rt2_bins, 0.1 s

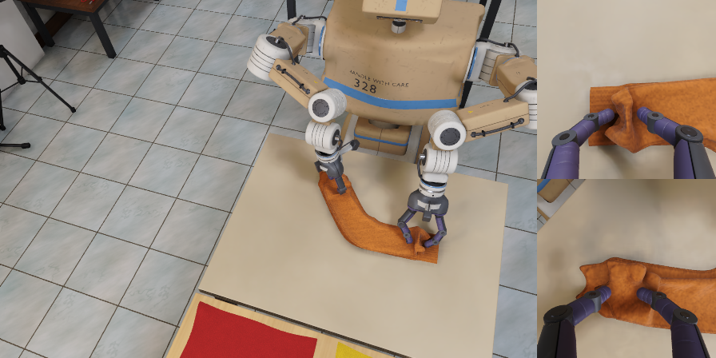R 417 -72 802, -11 13 -99, 73 68 0, 32, tips 0 -28 146, 0 21 146. L 532 172 803, 42 2 -91, 4 -100 0, 28, tips 0 21 145, 0 -23 145. Base. Camera 1154 95 1894, -52 -26 -81, -33 94 -9

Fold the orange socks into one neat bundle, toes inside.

0 126 126 128 128 128 128 161 128 128 128 128 127 128 127 131 128 128 128 128 157 128 126 128 128 129 128 128 128 128
